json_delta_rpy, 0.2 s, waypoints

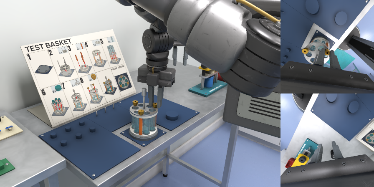R 449 -252 146, 0 0 -100, 76 65 0, 31. L 393 28 91, 0 0 -100, -98 -20 0, 17. Base. Camera -13 726 492, 51 -76 -42, -83 -56 1

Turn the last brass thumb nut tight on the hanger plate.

{"right": {"position": {"x": 0.2, "y": 0.0, "z": -0.1}}, "left": {"position": {"x": 0.2, "y": -0.1, "z": 0.0}, "rotation": {"roll": -0.4, "pitch": 0.3, "yaw": -30.0}, "grip": 0.00}, "base": {"forward": 0.1, "left": 0.0, "turn_left": 0.0}}
